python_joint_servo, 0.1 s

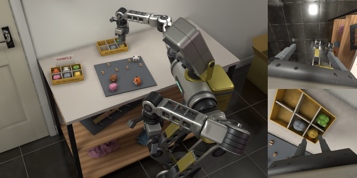R joints 69 98 -74 61 -85 87 1, 253 -706 873, -1 0 -100, -60 -80 0, 41. L joints -13 128 39 120 -47 89 -134, 317 250 1066, 0 0 -100, 0 -100 0, 110. Torso joints 329. Base. Camera 542 935 2028, -16 -70 -69, -98 21 1
right.servo_j([1.202, 1.702, -1.292, 1.067, -1.491, 1.521, 0.018])
right.gripper.move(0.041)
left.servo_j([-0.219, 2.235, 0.678, 2.086, -0.826, 1.547, -2.331])
left.gripper.move(0.110)
torso.move(0.329)
base.move(0.000, 0.000, 0.000)

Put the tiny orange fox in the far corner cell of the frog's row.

right.servo_j([1.193, 1.797, -1.272, 1.331, -1.485, 1.553, 0.132])
